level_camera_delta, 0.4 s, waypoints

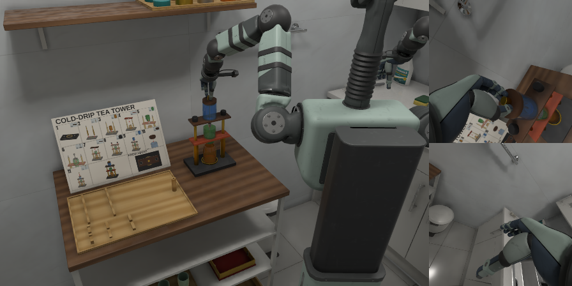R 612 452 1178, 0 100 0, 1 0 100, 81, tips 13 -10 103, 18 89 104, 3 90 105, -11 90 102. L -17 550 1265, -1 100 1, 24 1 -97, 15, tips 12 -24 104, 20 -52 105, 5 -52 106, -8 -36 47. Base. Camera 879, 0 52 85, 100 0 0

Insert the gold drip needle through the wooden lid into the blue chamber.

R500500500500500500500 L500500500500500500519t500509500i500489500m500490500r500502507 B500500500
